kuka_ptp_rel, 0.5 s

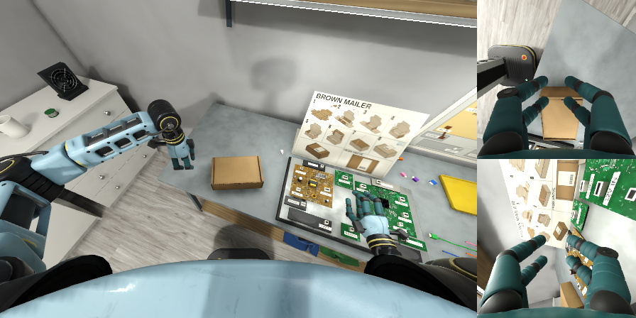R joints 30 95 -112 124 -75 -74 -31, 318 -413 131, 96 -12 -24, -24 2 -97, 30, tips 19 -23 131, 19 23 131, -19 23 131, -19 -23 131. L joints 61 49 -71 108 -109 92 58, 449 195 161, 0 0 -100, 100 5 0, 23, tips 19 20 131, 19 -20 131, -19 -20 131, -19 20 131. Torso joints 760. Base. Head 0 56. Camera 126 4 667, 55 0 -83, 0 -100 0

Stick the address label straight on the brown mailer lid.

R: PTP_REL {A1 0.04, A2 -0.02, A3 0.05, A4 0.19, A5 0.15, A6 0.03, A7 -0.31}
R: GRIP(29.7)
L: PTP_REL {A1 -0.05, A2 0.12, A3 0.03, A4 -0.15, A5 0.06, A6 -0.14, A7 -0.25}
L: GRIP(23.7)
SET_base({forward -45.3, left -62.2, turn_left -0.74})
